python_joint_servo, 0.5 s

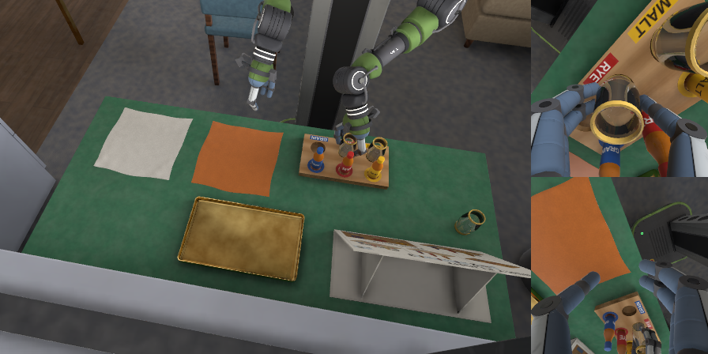R joints -4 -34 123 -18 -53 -151, 311 -233 151, 0 1 -100, -94 33 1, 50, tips 0 -34 145, 12 33 146, -12 33 147. L joints -41 -9 89 -41 -77 -91, 368 59 55, 0 0 -100, 77 64 0, 46, tips 0 31 145, 12 -33 146, -12 -31 146. Torso joints 828. Base. Camera 1058 -109 979, -50 -7 -86, -17 99 2
right.servo_j([-0.061, -0.589, 2.146, -0.311, -0.928, -2.635])
right.gripper.move(0.050)
right.move_thumb(0.000, -0.034, 0.145)
right.move_index(0.012, 0.033, 0.146)
right.move_middle(-0.012, 0.033, 0.147)
left.servo_j([-0.724, -0.153, 1.555, -0.708, -1.339, -1.580])
left.gripper.move(0.046)
left.move_thumb(0.000, 0.031, 0.145)
left.move_index(0.012, -0.033, 0.146)
left.move_middle(-0.012, -0.031, 0.146)
torso.move(0.828)
base.move(0.000, 0.000, 0.000)

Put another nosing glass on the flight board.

right.gripper.move(0.049)
right.move_middle(-0.012, 0.034, 0.147)
left.servo_j([-0.724, -0.160, 1.595, -0.703, -1.364, -1.601])
left.gripper.move(0.055)
left.move_thumb(0.000, 0.036, 0.145)
left.move_index(0.012, -0.037, 0.146)
left.move_middle(-0.012, -0.037, 0.146)
